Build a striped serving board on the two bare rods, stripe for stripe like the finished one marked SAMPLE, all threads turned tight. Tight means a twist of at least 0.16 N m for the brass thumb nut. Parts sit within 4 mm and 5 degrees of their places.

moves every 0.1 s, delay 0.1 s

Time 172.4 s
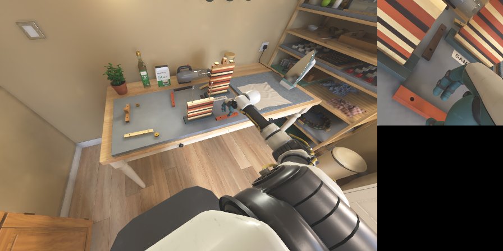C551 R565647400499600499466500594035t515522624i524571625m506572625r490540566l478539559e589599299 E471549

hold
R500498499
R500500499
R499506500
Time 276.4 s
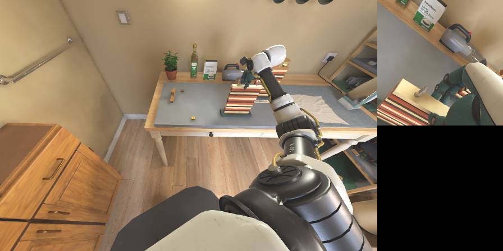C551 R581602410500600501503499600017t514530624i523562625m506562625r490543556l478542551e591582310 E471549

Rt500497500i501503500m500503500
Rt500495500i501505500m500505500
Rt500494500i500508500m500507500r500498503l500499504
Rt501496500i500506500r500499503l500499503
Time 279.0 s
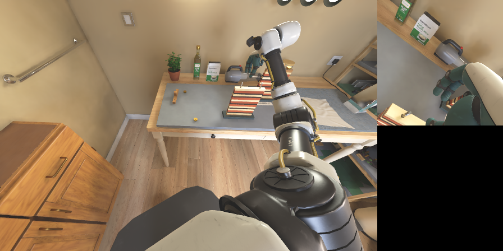C550 R581582411500600502503498600035t515522624i524572625m506572625r490540566l479539559e585578320 E471549

B541480551
B546478557
B548478559
B548478560
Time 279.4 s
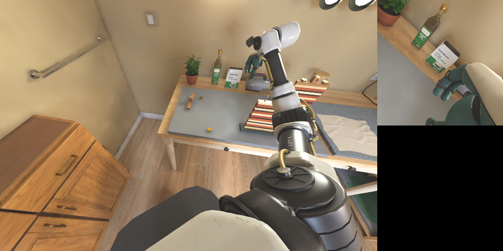C551 R581583410500600501503499600035t515522624i524572625m506572625r490540566l479539559e585578317 E471549

B543480555
B538482549
B530486539
B521490526
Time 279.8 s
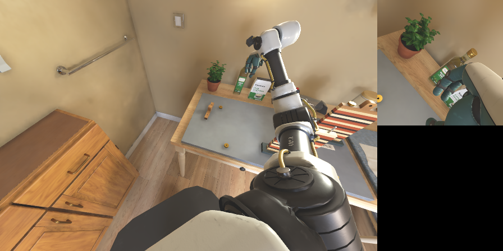C551 R581584409500600501503499600035t515522624i524572625m506572625r490540566l479539559e586577315 E471549

B511495514
hold
hold
hold
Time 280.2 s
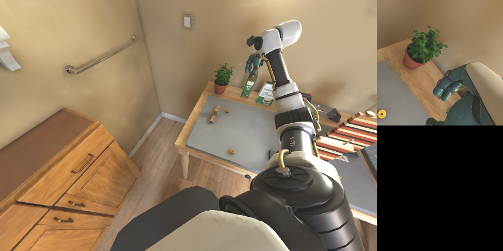C551 R581583409500600501503499600035t515522624i524572625m506572625r490540566l479539559e587577316 E471549

hold
hold
hold
hold
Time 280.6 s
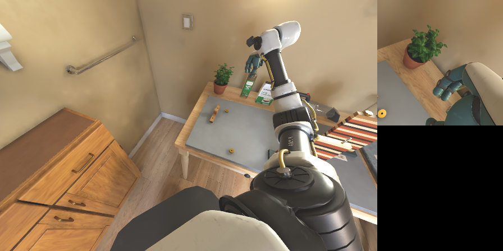C551 R581583410500600501503499600035t515522624i524572625m506572625r490540566l479539559e585578317 E471549

hold
R494508497500494500500
R487521497500487500500
R477539496500477500500
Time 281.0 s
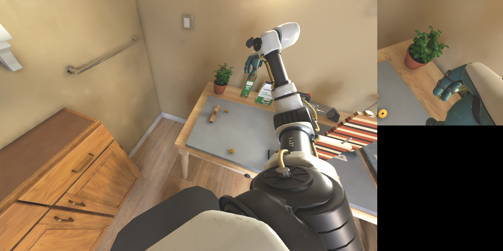C551 R579587410500600501496499600035t515522624i524572625m506572625r490540566l479539559e587578316 E471549

R470550495500470500500
R465558495500465500500
R464560495500464500500
R463561496500464500500
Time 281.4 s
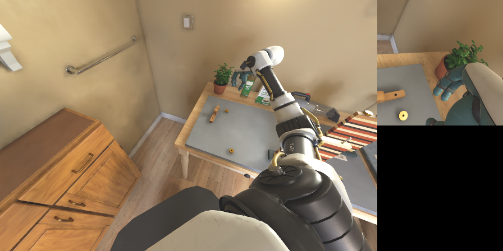C551 R567608409500600501455500589035t515522624i524572625m506572625r490540566l479539559e588584312 E471549

R463562495500464500500
R464559496500465500500
R466556495500466500500
R473544496500472500500
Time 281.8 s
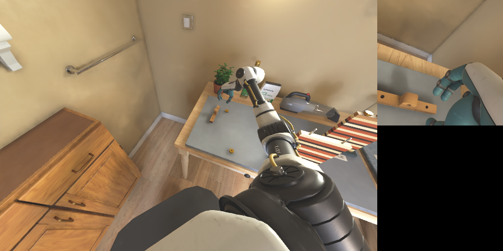C551 R554632407500600500420500559035t515522624i524572625m506572625r490540566l479539559e574594316 E471549

R481531496500480500500
R490514497500490500500
hold
hold
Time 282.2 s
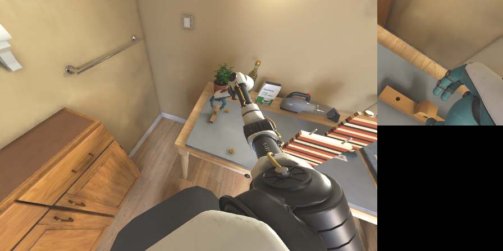C551 R549641406500600500410500544035t515522624i524572625m506572625r490540566l479539559e567595319 E471549

hold
hold
R499508500
R498517500
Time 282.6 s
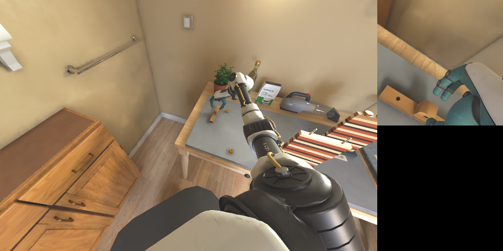C551 R549643407500600499410500544035t515522624i524572625m506572625r490540566l479539559e566595320 E471549

R498523500
R499522499t500506500i500495500m500495500
R499518498t500502500i500499500m500499500
R499513498t501509498i499497499m500496499r500500499l500500499
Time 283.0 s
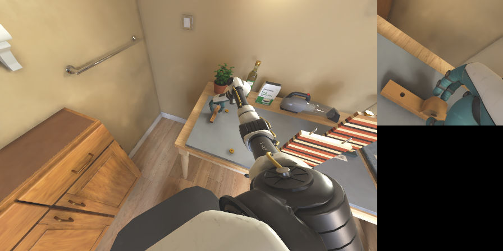C551 R548651407500600499410500544029t515525624i524569625m506569625r490540566l479539559e562596320 E471549

R500505498501500499500t500504500i500496500m500495500r500501500l500499500
Ri500496500m500496500r500501500
Rt499495501m500496501r500500501l500500501
Ri500496500m500496500
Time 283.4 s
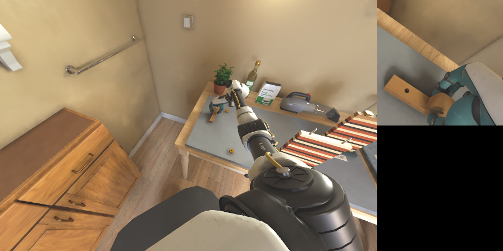C551 R548653407500600500410500544022t515528624i524565625m506565625r490541566l479539560e562596320 E471549

Rm500495500
Ri500496500m500495500
Ri500496500m500495500
Ri500496500m500495500
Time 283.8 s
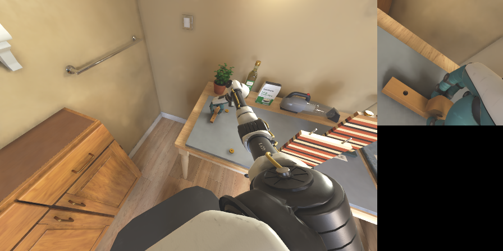C551 R548653407500600500410500544022t515524624i524561625m506560626r490540566l479539560e562596320 E471549

Ri500496500m500500499
Ri500496500
Ri500495500m500501500
Rt501509499i499498499m500496499r500500499l500500499
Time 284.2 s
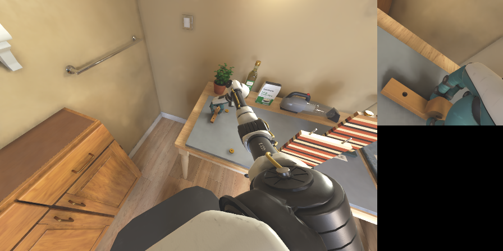C551 R548653407500600500410500544021t514523625i524557626m506559625r490540566l479539560e562596320 E471549

Rt502517496i498495497m500492497r500500497l500500497
Rt503525493i498492496m500489495l501500497
Rt502522493i498490496r500500497
Rt502522494i498489496r500500497l501501497
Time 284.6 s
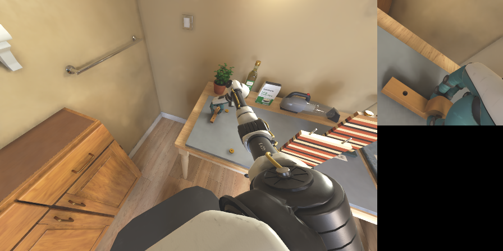C551 R548653407500600500410500544017t515526624i524558625m507558625r490540563l479539557e562596320 E471549

Rm498489495
Rr500500497
Rr500500497l500500498
hold
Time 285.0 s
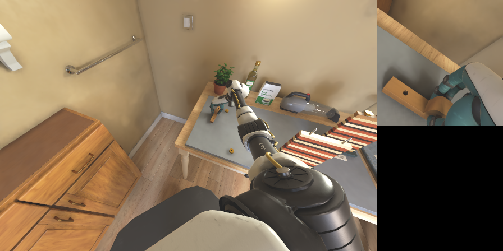C551 R548653407500600500410500544017t515526624i523558625m506557625r491540560l479540554e562596320 E471549

Rr500501497l500500498
hold
hold
R499497499t501522493r499501499l500501499
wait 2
